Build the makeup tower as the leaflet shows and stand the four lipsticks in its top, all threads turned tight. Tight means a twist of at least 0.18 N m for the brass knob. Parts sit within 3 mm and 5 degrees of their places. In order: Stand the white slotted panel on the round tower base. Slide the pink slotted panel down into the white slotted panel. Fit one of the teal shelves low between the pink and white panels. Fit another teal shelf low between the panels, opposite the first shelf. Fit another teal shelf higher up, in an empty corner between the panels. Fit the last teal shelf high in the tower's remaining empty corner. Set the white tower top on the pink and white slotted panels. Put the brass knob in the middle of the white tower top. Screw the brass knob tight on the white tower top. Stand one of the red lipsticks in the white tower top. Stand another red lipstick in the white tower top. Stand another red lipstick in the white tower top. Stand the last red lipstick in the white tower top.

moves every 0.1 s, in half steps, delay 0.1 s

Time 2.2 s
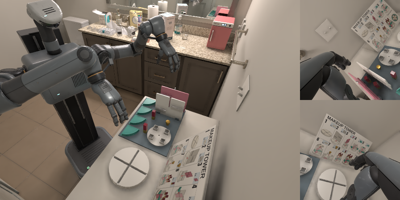C543 R468616358500600500569500428096t517487622i529606624m506607625r482607621e379585325 L527613443500600501431499572096t517513622i529394623m506393625r482393621e477625519

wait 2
Lr501511501
Lr504542495
Lr505563468
Lr504553450
Lr501526456
hold
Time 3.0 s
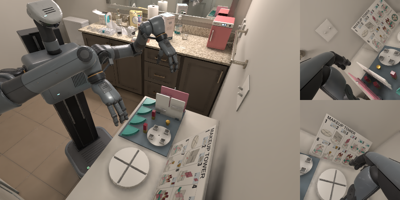C543 R468616358500600500569500428096t517487622i529606624m506607625r482607621e379585325 L527613443500600501431499572096t517513622i529394623m506393625r487455593e477625519

Lr500501493
Lr500500495
R500496500 L500496500r500499496
R500488500e500488500 L500486500e500488500
R500474500e500474500 L500474500e500474500
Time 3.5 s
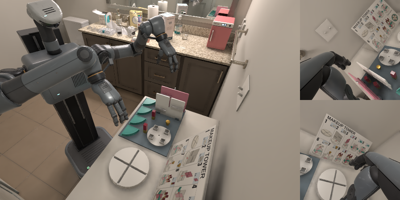C543 R468616358500600500569500428096t517487622i529606624m506607625r482607621e379584325 L527613443500600501431499572096t517513622i529394623m506393625r487460568e477624519

R500462500e500462500 L499462501e500464500
R497454500e500456500 L497454500e501456499
R497448500e500452500 L499448499e503450500
R500448500e500452500 L500448500e501450499
R500450500e501454501 L500452500e500454500
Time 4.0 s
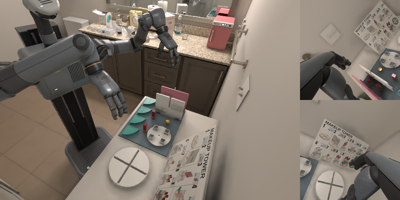C543 R468605358500600500569500428096t517487622i529606624m506607625r482607621e379574325 L527602443500600501431499572096t517513622i529394623m506393625r487460567e478614519

R500454500e500456500 L500456500e500456500
R500456500e500456500 L500456500e500456500
R500458500e500456500 L500456500e500458500
R500458500e500458500 L499458499e500458500
R500460500e500458500 L500460500e499460501
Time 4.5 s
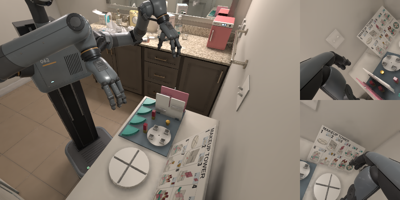C543 R468593358500600500569500428096t517487622i529606624m506607625r482607621e379562325 L527590443500600501431499572096t517513622i529394623m506393625r487460567e478602519

R500458500e500458500 L500458500e500458500
R500460500e500460500 L499460501e499460501
R500460500e500460500 L499460501e500460500
R499460499e500460500 L500458500e500460500
R499460499e499460499 L500460500e500460500
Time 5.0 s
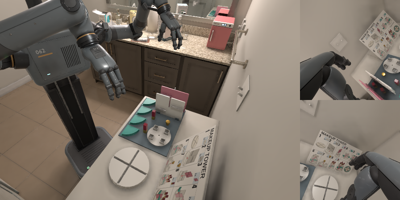C543 R468582358500600500569500428096t517487622i529606624m506607625r482607621e379551325 L527579443500600501431499572096t517513622i529394623m506393625r487460567e478591519

R500468500e499462499 L499468499e497464500
R500478500e500470497 L499478499e496474502
L500490500
hold
hold
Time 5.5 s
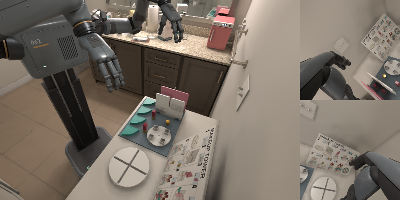C543 R468575358500600500569500428096t517487622i529606624m506607625r482607621e379543325 L527571443500600501431499572096t517513622i529394623m506393625r487460567e477583519

hold
hold
R505490486501504499500 L504516490500514500500t500497501i500502501m500503500
R511482470501508499500 L509540478500528500500t500492502i499508501m500508500
R518476451504510498500 L517566469501540499500t500488502i499511501m500512500
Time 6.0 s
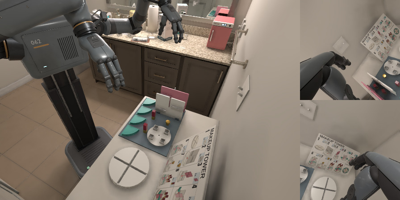C543 R469574357501600501569500427096t517487622i529606624m506607625r482607621e379543325 L527573442500600501434499575096t517513622i529394624m506393625r487460567e477584519

R520474440504512498500 L521584462500548497500t500490501i499512500m500512500
R519468425504516498500 L521592459499550499500t500489500i499511500m500512500
R517464418506518497500 L519592461499550499500t500490500i499512500m500512500
R511460410507520495500 L520594464499548499500t500490500i499512500m500512500
R507460406507520495500 L520594464499548499500t500489500i499512500m500512500
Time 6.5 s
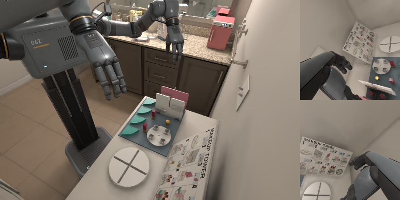C543 R474566340502600505559502419096t517487622i529606623m506607625r482607621e378541325 L532595433501600501471499596067t517496624i527412625m506412625r487460567e477590516

R501460398507522495500 L518596462499548499500t500490500i499511500m500512500
R497462397508522497500 L518594462500546497500t500491500i500505500m500505500
R490464399508522497500 L520594464500544497500t500492500i500504500m500505500
R483466400507520495500 L518596465497544497500t500494499i500505499m500504499r500500499
R477470406505518494500 L515596468497542497500t500500499i500502500m500502500
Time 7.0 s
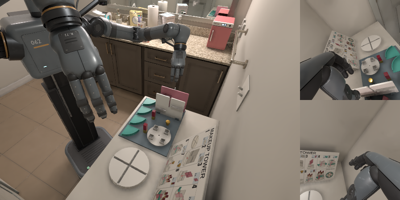C543 R474556314507599512542508409096t517487622i529606623m506607625r482607621e376539325 L537621423502600500514499599040t517482624i526426625m506425625r487460567e483595507

R475472415507518495500 L513592471499538499500t500498500i500501500m500501500
R474476425507516495500 L512576478500528497500t501486497i500506499m500506498r500500498
R474482436507514495500 L508558485500518497500t500499500i500499500m500500501r500500501
R478486450504512496500 L503532494t500502500m500499500r500500501
R480488463503508497500 Li500496501m500497501
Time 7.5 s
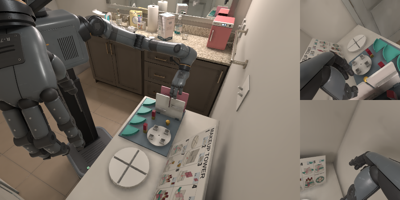C543 R468550292513598517528513405096t517487622i529606623m506607625r482607621e375537326 L541643417503600499542500591024t518472622i525432624m506431623r487460565e487602495

R486492479501504499500
L499498501500500500500
hold
hold
L507514501501500501500t500498500i500504500m500502500
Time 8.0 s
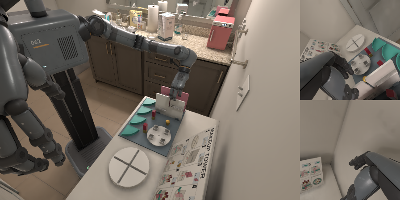C543 R465548287516597518524514404096t517487622i529606623m506607625r482607621e375537326 L541645416503600499543500590034t517479623i526428625m506428624r487460567e487602494

L509528502504500504500t500495500i499506500m500505500
L507536501
L506536500501500501500i499506499m500505500
L503530500t500497500i499506499m500505500
L500524500t500497500i499505500m500505500
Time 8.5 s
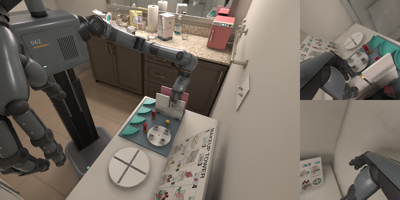C543 R465548287515597518524514404096t517487622i529606623m506607625r482607621e375537326 L543652417501600501543499590024t517474623i525434625m506433624r487460567e487604491

L499516501t500497500i500504500m500505500
L499510501t500497500i500504500m500505500
L500506500t500497500i500505500m500505500
Lt499496500m500505500
Lt499496500i500504500m500505500
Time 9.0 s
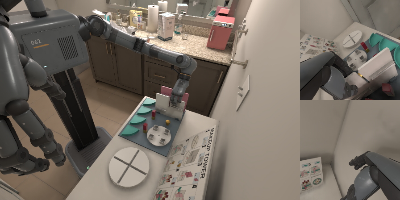C543 R465548287515597518524514404096t517487622i529606623m506607625r482607621e375537326 L542656417501600501543499590012t517470623i525441624m506441625r487460567e486605491

R500500500 L500498500t500496500i500505500m500505500
Lt500496500i500505500m500505500
Lt500496500
Lt501495499i500503499m500503499
L500496500t502480493i499509496m500509495r500500498
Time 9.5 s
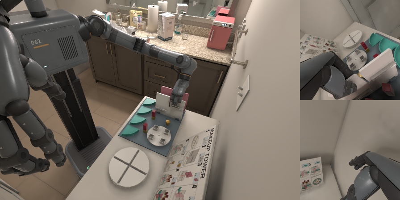C543 R465548287515597518524514404096t517487622i529606623m506607625r482607621e375537326 L543656417501600501543499590002t517466624i524447625m506447625r487460567e486605490

L500484500t504468484i499516492m500515490r500500497
L500468500t505465482i499518491m500517489
L499448501t506465482i498519491m500518489r500500497
L499440501r500500497
L499458501i498520490
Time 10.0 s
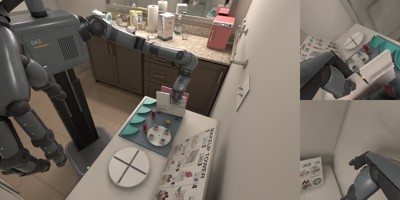C543 R466548287515597518524514404096t517487622i529606623m506607625r482607621e375537326 L543648417501600501543499590000t517463623i524447625m506448624r487460563e487604492

Lt505466482m500517490r500500497
L500498500
hold
L499494499r500499497
L497474497e506486505
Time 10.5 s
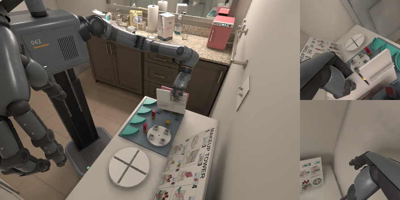C543 R466548287515597518524514404096t517487622i529606623m506607625r482607621e375537326 L543645417501600501543499590000t517463623i524448625m506448624r487460560e488602492

L493452493501496501500
L476436473500482503500
L456432444499468504500r500499499
L438446419499454504500
L425468404499446504500
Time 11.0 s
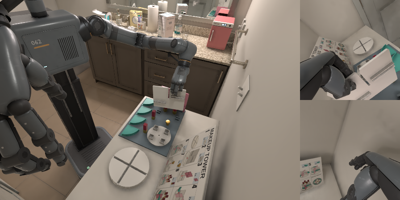C543 R466548287515597518524514404096t517487622i529606623m506607625r482607621e375537326 L537631408499600501527500596000t517463623i524448625m506448624r487458557e488599494

L419488396499442504500
L419496393497440503500
L420506395496440504500e497540456
L421514396494442503500e493550437
L420520395496442502500e489556417
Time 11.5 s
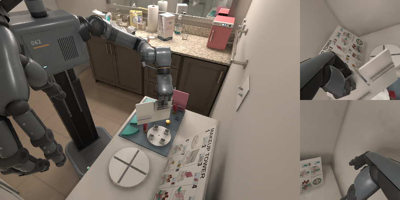C543 R465548287515597518524514404096t517487622i529606623m506607625r482607621e375537326 L515630381496600498474501597000t517463623i524447625m506448624r486458556e488604490

L420522395496442502500
L420528395496442502500
L423532397496442502500
L423540403496446502500
L429544411497450500500
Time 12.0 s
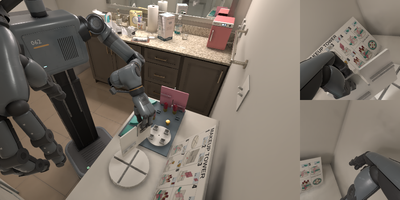C543 R465548287515597518524514404096t517487622i529606623m506607625r482607621e375537326 L495637353498600493429503570000t517463623i524447625m506448624r486458556e482618463

L449542437499464499500
L467536459497478500500
L485522484497490500500
hold
hold
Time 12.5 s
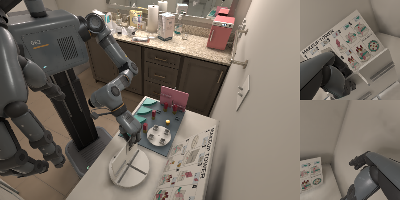C543 R465548286515597518524514404096t517487622i529606623m506607625r482607621e375537326 L485646340501600491415505552000t517463623i524447625m506448624r486458556e473623445

L501500501500500500500
hold
hold
L501504501497500497500
L503510506497500494500
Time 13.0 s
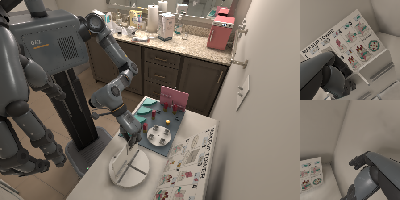C543 R465548286515597518524514404096t517487622i529606623m506607625r482607621e375537326 L485646340501600491414505551000t517463623i524447625m506448624r486458556e473623445

L503516506
L501520501
L500520500
L499518499
L500516500
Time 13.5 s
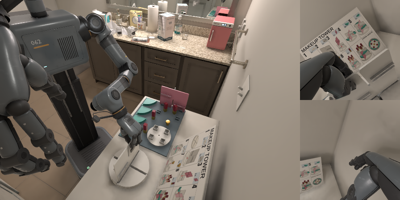C543 R465548287515597518524514404096t517487622i529606623m506607625r482607621e375537326 L486651341503599490415508552000t517463623i524447625m506448624r486458556e472624447

L499516501
L499516501
L500512500
L500506500
hold
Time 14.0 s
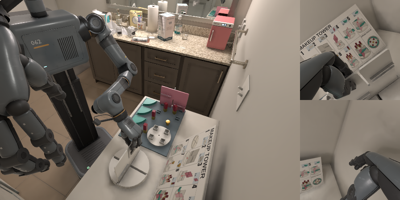C543 R465548287515597518524514404096t517487622i529606623m506607625r482607621e375537326 L486655341503599490415508552000t517463623i524447625m506448624r486458556e471625448

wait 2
Lt504474489i499516493m500513493
Lt501491497i500506498m500505498
Lt500501500i500499500m500499500
Lt500501500i500499500m500499500
Lt500501500i500498500m500498500
L501500501t500501500i500498500m500498500
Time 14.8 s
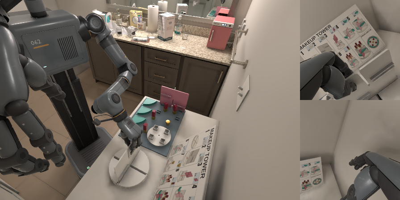C543 R465548287515597518524514404096t517487622i529606623m506607625r482607621e375537326 L486655341503599490415508552002t517465623i524446625m506447625r486458556e471625448

L501498501t500505500i501493500m500493500r500501502
L500492500t500512500i501486500m500486500r500501505
L500474500t500515500i501484500m500483500r500502506e510492495
L502452504t500509500m500488500r500501506e515486495
L514428521500508500500r500501505
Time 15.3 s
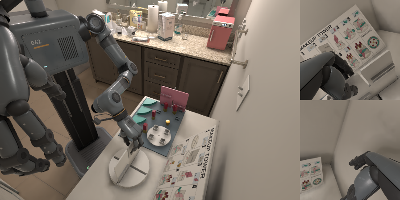C543 R465548287515597518524514404096t517487622i529606623m506607625r482607621e375537326 L486653341503599490415508551025t517475623i525433625m506434625r487459561e472625447

L530416544501520499500r500500504
L553426575503534500500
L571448600504544501500
L579468612504550501500e540462634
L579480615503552500500e529450637
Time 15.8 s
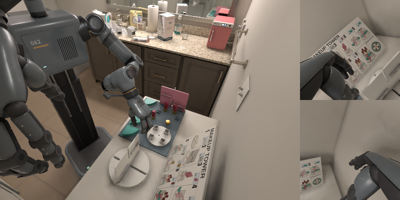C543 R465548286516597518524514404096t517487622i529606623m506607625r482607621e375537326 L496635356501600491428507569034t517479623i526427625m506428625r487460566e481619463

L579488615503552500500
L580496614504552498500
L577502611504552498500
L579506612504552498500
L580510614504552498500e494456554
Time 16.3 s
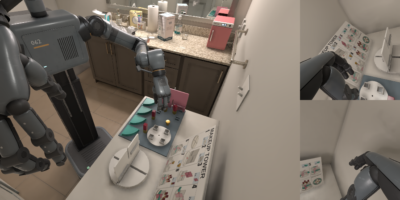C543 R465548287515597518524514404096t517487622i529606623m506607625r482607621e375537326 L517633387498600495469504595034t517479623i526427625m506428625r487460566e485604496

L579516612504552498500e494476530
L577520611504552498500e501484511
L577524611504552498500e508486497
L577530608504552498500e516488482
L571538600504548498500
